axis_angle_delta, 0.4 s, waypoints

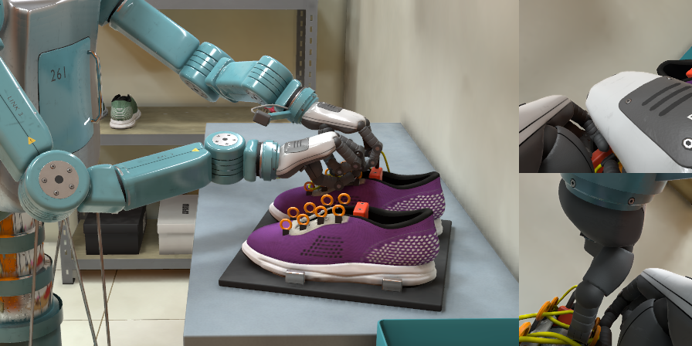R 667 -33 112, 74 29 -61, 66 -11 75, 0, tips 17 39 106, 19 51 109, 7 45 63. L 666 -11 113, 38 -10 -92, -92 4 -39, 7, tips 18 -30 107, 19 -59 108, 7 -44 65. Base. Camera 839 -1374 555, -23 92 -31, 97 25 1

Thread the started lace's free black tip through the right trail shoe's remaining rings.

right position: 0.0 0.0 0.0; rotation: 0.20 -0.03 0.98 0.1; gripper: 0.0; thumb: 0.2 0.6 -0.3; index: 0.2 -0.8 -0.5
left position: 0.0 0.0 0.0; gripper: 0.6; thumb: -0.1 -0.1 -0.1; index: -0.1 -0.3 -0.1; middle: -0.1 0.1 0.8
